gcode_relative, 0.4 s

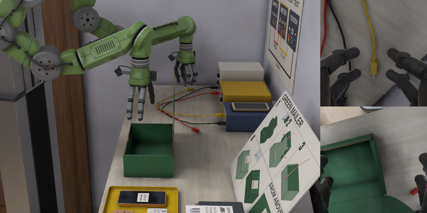R 381 -76 138, 0 0 -100, 0 100 0, 126, tips 18 -74 147, 18 74 147, -18 74 147, -18 -74 147. L 425 469 54, 0 0 -100, -72 69 0, 38, tips 19 26 146, 18 -28 146, -18 -27 146, -18 28 146. Base. Camera 788 -1403 719, -23 89 -38, 97 25 0

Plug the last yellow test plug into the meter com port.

T1 G91 G1 X0.1 Y0.4 Z0.0
T2 G91 G1 X6.0 Y7.9 Z-28.9 A-1.3 B0.9 C0.0 S25.4
T2 M100 (thumb) 0.0 -4.5 0.4
T2 M100 (index) 0.0 4.0 0.0
T2 M100 (middle) 0.0 3.7 0.0
T2 M100 (ring) 0.0 -4.0 0.0
